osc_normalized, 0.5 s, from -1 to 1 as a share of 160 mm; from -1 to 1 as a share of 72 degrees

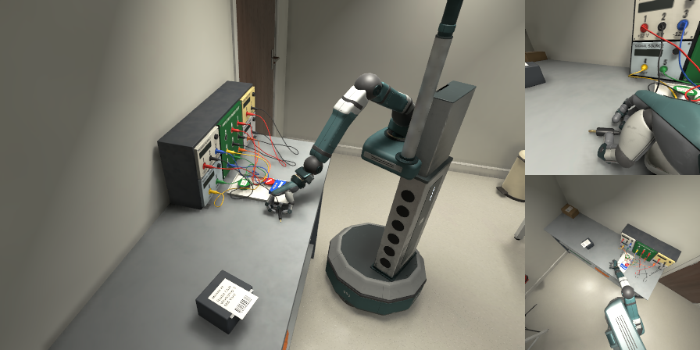R 160 697 7, -40 53 -74, 80 61 0, 12, tips 18 28 106, 18 66 108, 6 43 75. Base. Camera -469 1379 857, 59 -56 -58, -69 -73 0

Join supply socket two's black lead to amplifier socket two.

[0.002, -0.002, -0.073, -0.002, 0.000, -0.003, 0.93, -0.001, 0.033, 0.000, 0.007, -0.052, -0.001, 0.000, 0.000, 0.000, 0.000, 0.000, 0.000]
